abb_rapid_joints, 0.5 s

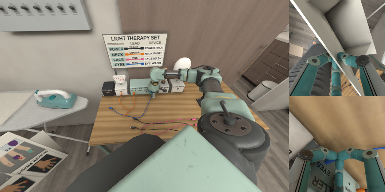R joints 64 61 -82 92 93 -86 -25, 501 -423 885, 14 -9 -99, 11 99 -7, 3, tips 0 -7 133, 9 4 130, -5 9 133. L joints 108 81 -84 120 -130 138 8, 343 427 1166, 4 1 -100, 94 34 4, 0, tips 0 9 145, 5 -4 145, -5 -5 145. Torso joints 448. Base. Head -35 48. Camera 84 -42 1483, 55 -39 -74, -57 -82 0
T_ROB_R: MoveAbsJ [64.2,61.1,-81.6,92.2,92.9,-85.6,-24.8], vmax, fine, tool0;
T_ROB_R: g_MoveTo 2.6;
T_ROB_R: Set_thumb [0.0,-7.5,133.1];
T_ROB_R: Set_index [9.0,4.5,130.0];
T_ROB_R: Set_middle [-4.6,9.3,133.0];
T_ROB_L: MoveAbsJ [108.1,80.9,-83.6,119.8,-129.7,138.5,8.0], vmax, fine, tool0;
T_ROB_L: g_MoveTo 0.0;
T_ROB_L: Set_thumb [0.0,8.7,145.4];
T_ROB_L: Set_index [4.8,-4.4,145.3];
T_ROB_L: Set_middle [-4.8,-4.6,145.3];
Set_torso [448.5];
Set_base [0.0,0.0,0.0];
Set_head [-35.1,48.0];

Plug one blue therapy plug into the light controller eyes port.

T_ROB_R: MoveAbsJ [64.2,62.3,-81.7,95.9,91.6,-86.0,-21.9], vmax, fine, tool0;
T_ROB_R: g_MoveTo 15.9;
T_ROB_R: Set_thumb [0.0,-18.2,132.6];
T_ROB_R: Set_index [15.5,8.7,132.1];
T_ROB_R: Set_middle [-14.9,10.6,132.2];
T_ROB_L: MoveAbsJ [108.4,81.4,-83.5,120.4,-129.7,138.7,7.9], vmax, fine, tool0;
T_ROB_L: g_MoveTo 29.5;
T_ROB_L: Set_thumb [0.0,-14.9,129.7];
T_ROB_L: Set_index [-22.6,13.6,119.9];
T_ROB_L: Set_middle [22.6,13.5,119.9];
Set_base [0.5,-0.3,0.0];
